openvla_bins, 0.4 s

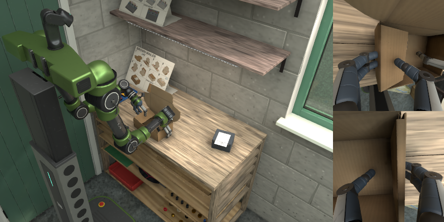R -20 146 2050, 13 70 70, 76 38 -53, 60, tips 0 -39 146, 12 38 147, -12 38 146. L -160 22 2115, 36 76 54, 67 19 -72, 34, tips 0 21 142, 12 -30 145, -12 -30 145. Camera 2274, 0 -78 -62

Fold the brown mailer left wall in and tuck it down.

127 128 128 128 128 128 147 128 127 128 128 128 128 128 128 128 128 145 142 141 116 136 110 128 158 138 128 110 134 128 110 134
